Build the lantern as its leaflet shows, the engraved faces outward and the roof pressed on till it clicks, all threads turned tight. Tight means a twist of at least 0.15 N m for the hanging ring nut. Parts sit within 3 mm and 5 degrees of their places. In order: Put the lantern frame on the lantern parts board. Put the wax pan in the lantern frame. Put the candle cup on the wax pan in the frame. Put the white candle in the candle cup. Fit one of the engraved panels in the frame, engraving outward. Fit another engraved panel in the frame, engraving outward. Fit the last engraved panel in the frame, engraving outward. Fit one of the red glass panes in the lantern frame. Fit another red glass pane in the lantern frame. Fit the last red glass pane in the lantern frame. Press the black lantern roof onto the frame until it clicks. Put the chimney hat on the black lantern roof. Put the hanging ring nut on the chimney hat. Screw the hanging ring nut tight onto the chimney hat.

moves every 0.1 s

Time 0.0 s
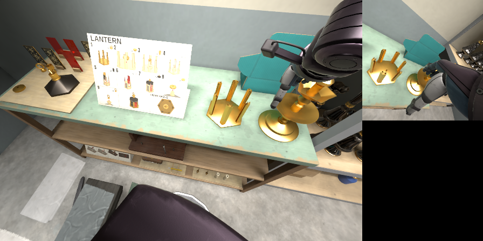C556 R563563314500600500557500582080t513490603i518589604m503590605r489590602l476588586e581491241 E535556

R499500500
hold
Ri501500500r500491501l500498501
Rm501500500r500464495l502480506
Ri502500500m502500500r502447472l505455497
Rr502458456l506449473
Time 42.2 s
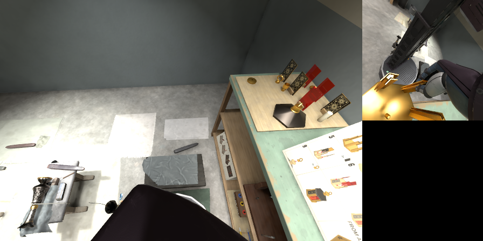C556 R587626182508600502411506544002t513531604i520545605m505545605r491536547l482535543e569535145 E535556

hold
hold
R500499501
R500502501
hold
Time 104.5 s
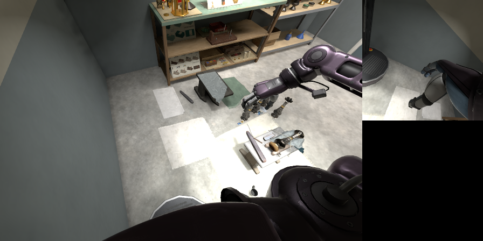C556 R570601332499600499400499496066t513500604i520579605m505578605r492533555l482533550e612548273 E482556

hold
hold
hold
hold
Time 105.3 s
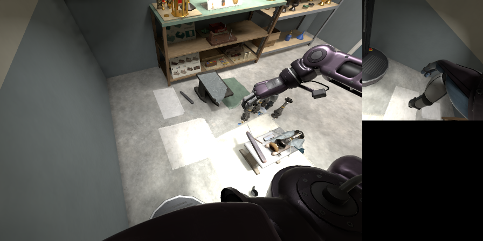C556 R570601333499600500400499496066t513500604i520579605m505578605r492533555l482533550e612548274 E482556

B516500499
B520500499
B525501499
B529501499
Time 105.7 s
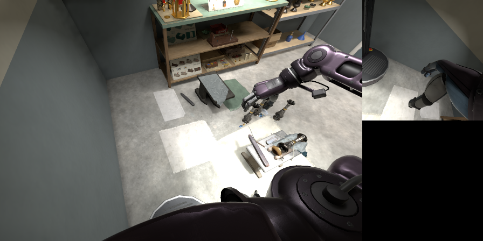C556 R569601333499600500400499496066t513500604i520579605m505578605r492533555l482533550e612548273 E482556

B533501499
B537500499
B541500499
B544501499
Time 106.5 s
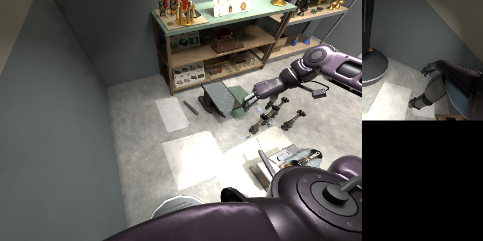C556 R570601332499600500400499496066t513500604i520579605m505578605r492533555l482533550e613548271 E482556

B561501498
B564501498
B565501498
B567502498
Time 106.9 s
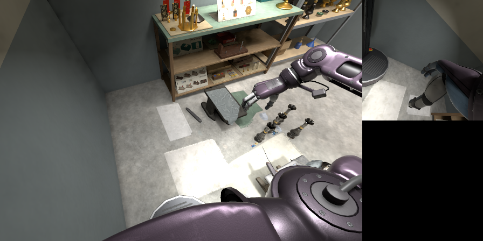C556 R570601332499600500400499496066t513500604i520579605m505578605r492533555l482533550e613548271 E482556

B570502498
B571501498
B573501498
B574501498
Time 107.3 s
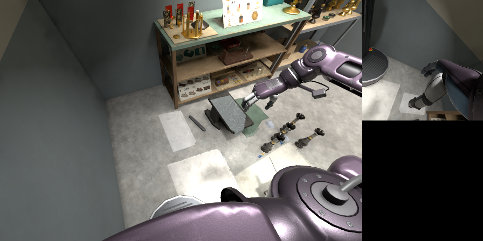C556 R570601332499600500400499496066t513500604i520579605m505578605r492533555l482533550e613548271 E482556

B574501498
B574501498
B574501498
B574501498
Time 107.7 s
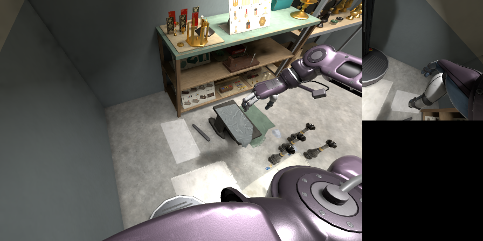C556 R570601332499600500400499496066t513500604i520579605m505578605r492533555l482533550e613548270 E482556

B574502497
B573502497
B571501498
B568501498
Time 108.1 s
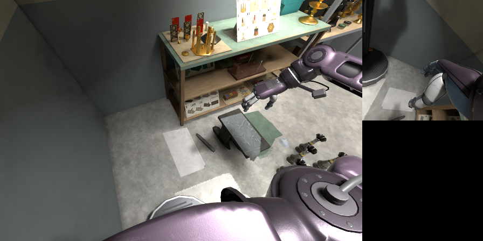C556 R570601332500600500400500496066t513500604i520579605m505578605r492533555l482533550e613548270 E482556

B567501498
B565501498
B564501498
B562501498
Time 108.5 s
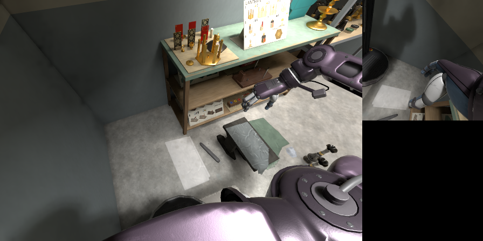C556 R570601332500600500400500496066t513500604i520579605m505578605r492533555l482533550e613548271 E482556

B558501498
B555501498
B552501499
B549501499
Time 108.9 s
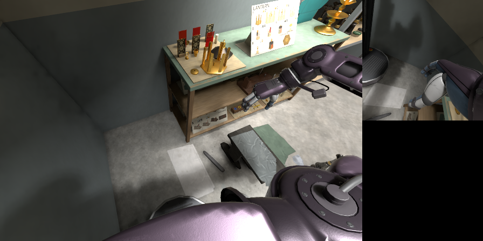C556 R570601332499600500400499496066t513500604i520579605m505578605r492533555l482533550e613548271 E482556

B545501499
B541501499
B537501499
B533500498
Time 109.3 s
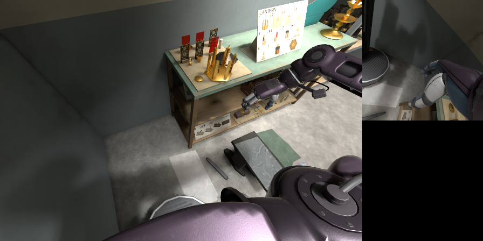C556 R570601332500600500400500496066t513500604i520579605m505578605r492533555l482533550e612548272 E482556

B529500499
B525501499
B520501499
B515500500
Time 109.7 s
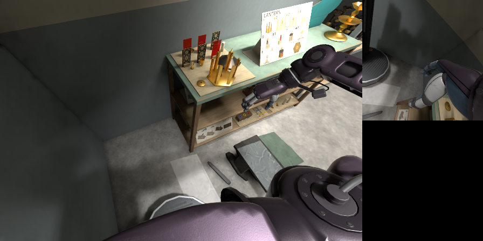C556 R570601332500600499400500496066t513500604i520579605m505578605r492533555l482533550e612548273 E482556

B510500500
B506500500
B503500500
B506500499
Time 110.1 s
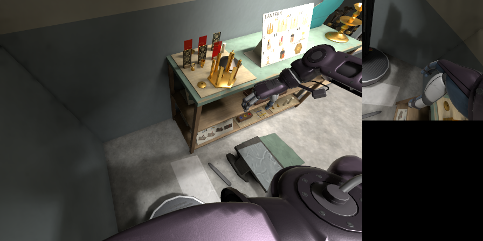C556 R570601332499600500400499496066t513500604i520579605m505578605r492533555l482533550e612548274 E482556

B514501497
B523502496
B531503495
B538504494
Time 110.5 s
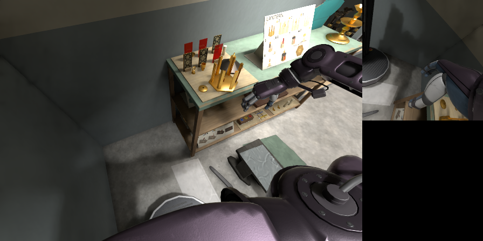C556 R569601333499600500400499496066t513500604i520579605m505578605r492533555l482533550e612548273 E482556

B545504493
B551504491
B556505490
B561506490
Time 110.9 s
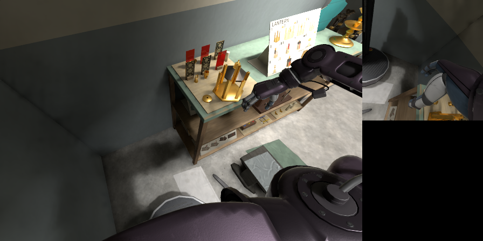C556 R570601333499600500400499496066t513500604i520579605m505578605r492533555l482533550e612548272 E482556

B564505490
B568505489
B568506489
B568506489
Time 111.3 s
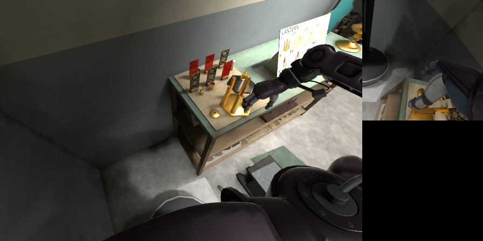C556 R570601332499600500400499496066t513500604i520579605m505578605r492533555l482533550e613548271 E482556

B568506489
B566506489
B564505489
B560505490
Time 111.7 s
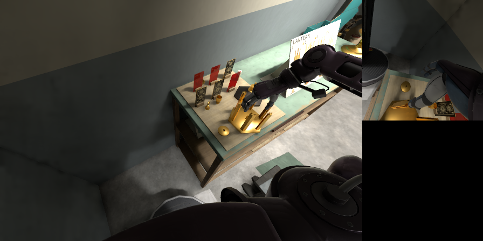C556 R570601332500600500400500496066t513500604i520579605m505578605r492533555l482533550e613548271 E482556

B556505491
B550504492
B544504492
B537503493
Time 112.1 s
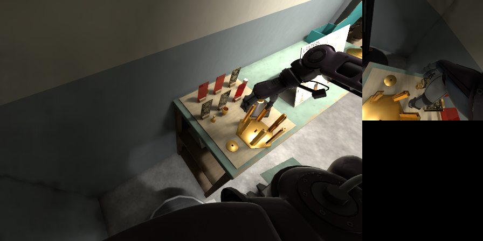C556 R570601332500600499400500496066t513500604i520579605m505578605r492533555l482533550e613548272 E482556

B530503495
B522502497
B514501498
B506500499
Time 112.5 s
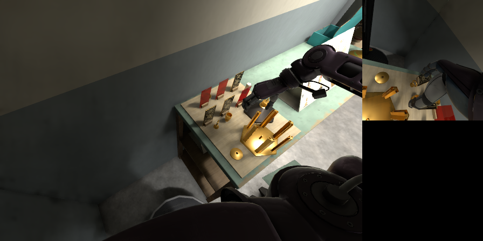C556 R570601332500600499400500496066t513500604i520579605m505578605r492533555l482533550e612548273 E482556

B507502496
B516506489
B529510480
B540512474
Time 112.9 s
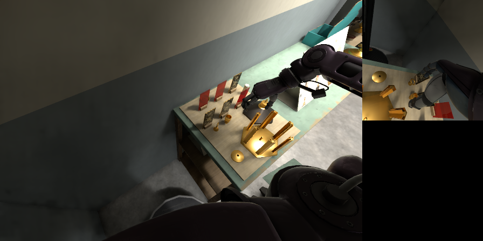C556 R569601333499600500400499496066t513500604i520579605m505578605r492533555l482533550e612548275 E482556

B549514469
B556516464
B560518461
B560518461
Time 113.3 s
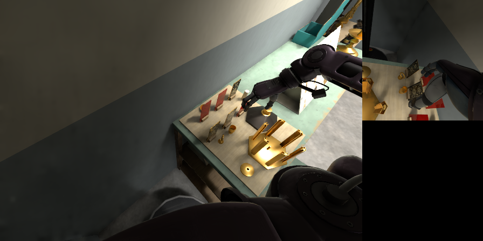C556 R570601332499600500400499496066t513500604i520579605m505578605r492533555l482533550e613548273 E482556

B557517463
B553515466
B545513471
B537511475
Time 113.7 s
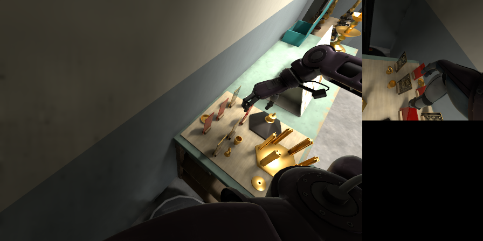C556 R570601332500600499400500496066t513500604i520579605m505578605r492533555l482533550e613548273 E482556

B526508483
B514505491
hold
hold
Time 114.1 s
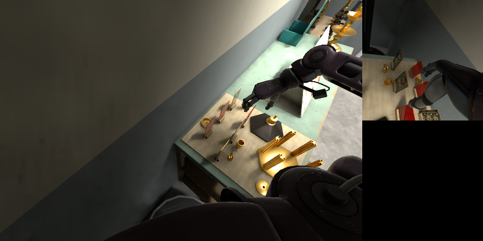C556 R570601332500600500400499496066t513500604i520579605m505578605r492533555l482533550e612548273 E482556

hold
hold
hold
hold
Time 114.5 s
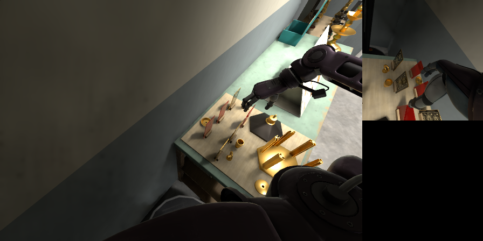C556 R570601332500600500400499496066t513500604i520579605m505578605r492533555l482533550e612548274 E482556

hold
hold
R494505498501499500500
R488510497501497499500
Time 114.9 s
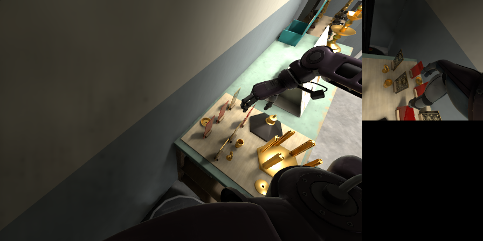C556 R568603332500600500400500495066t513500604i520579605m505578605r492533555l482533550e612548274 E482556

R479515496501494499500
R471516495501492499500
R460514495500490500500
R452510496499488501500
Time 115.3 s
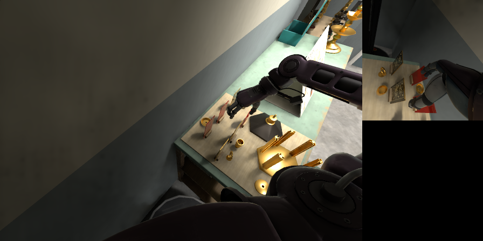C556 R556609330500600501401500483066t513500604i520579605m505578605r492533555l482533550e610550279 E482556

R448507499498485502500
R447506503498483502500
R453509514500480501500
R462516524502478501500
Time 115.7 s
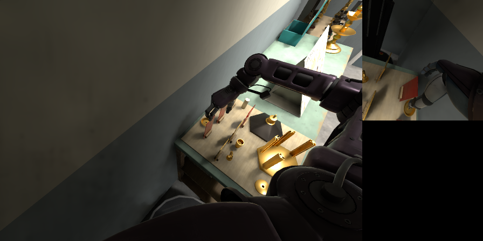C556 R536612334499600499409498458066t513500604i520579605m505578605r492533555l482533550e601558295 E482556

R476528529503480501500e464519537
R489539528502484500500e467515529
R498544523502489499500e471512523
R501544517501493499500e475511517
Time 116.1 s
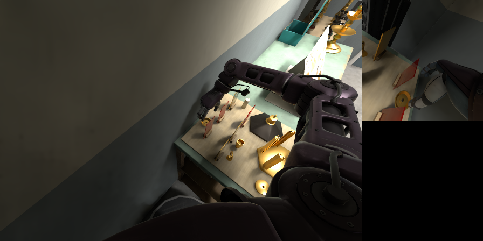C556 R532628344498600500420499440066t513500604i520579605m505578605r492533555l482533550e587565308 E482556

R503540512500496498500e478512513
R503533509500497498500
R502524506
R502516503
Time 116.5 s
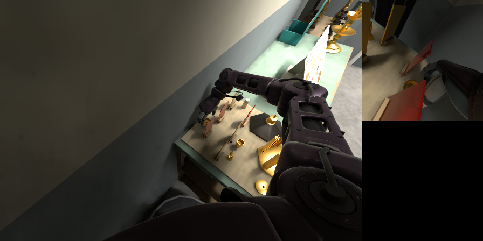C556 R533640348500600500422499437066t513500604i520579605m505578605r492533555l482533550e578570312 E482556

R501507501
hold
hold
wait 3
R500499498
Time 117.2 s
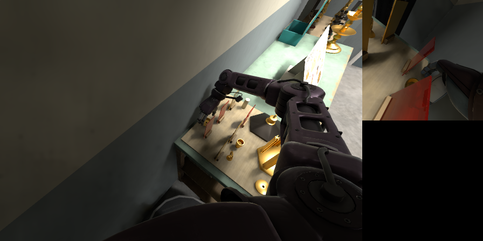C556 R533642348500600500422500438066t513500604i520579605m505578605r492533555l482533550e578571312 E482556

hold
hold
hold
R500504500500499500500
R499509500
